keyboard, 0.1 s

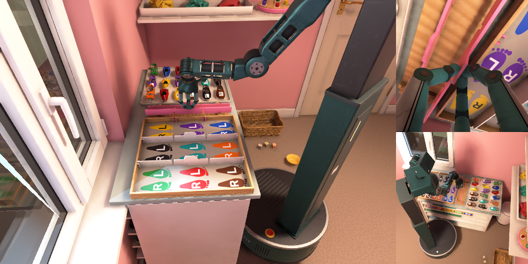R -48 685 996, -1 100 0, 6 0 -100, 0, tips 0 -12 152, 5 3 151, -5 3 150. Base. Camera 758, 0 65 76, 100 1 0

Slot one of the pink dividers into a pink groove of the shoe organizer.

> r11 z35
